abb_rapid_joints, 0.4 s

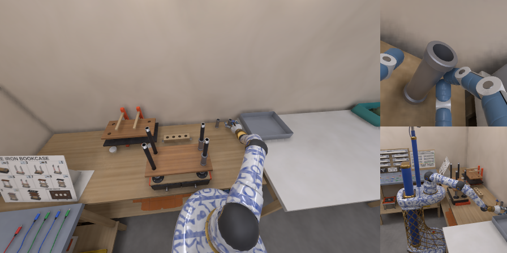R joints 38 90 15 49 -57 -35 114, 793 -309 821, 96 -2 -28, -3 -100 -1, 33, tips 0 -56 147, 7 4 147, -8 4 147. Torso joints 583. Base. Head -6 46. Camera 21 143 1609, 69 -7 -72, -10 -100 0
MoveAbsJ [38.3,90.3,14.9,49.2,-57.3,-35.4,114.4], vmax, fine, tool0;
g_MoveTo 32.9;
Set_thumb [0.0,-56.2,146.8];
Set_index [7.3,4.3,147.0];
Set_middle [-7.6,4.0,146.9];
Set_torso [582.5];
Set_base [0.0,0.0,0.0];
Set_head [-5.7,45.7];

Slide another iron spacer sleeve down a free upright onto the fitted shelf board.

g_MoveTo 11.8;
Set_thumb [0.0,-47.5,146.8];
Set_index [3.9,2.3,146.9];
Set_middle [-4.1,2.5,146.9];
Set_base [0.1,-0.1,0.0];
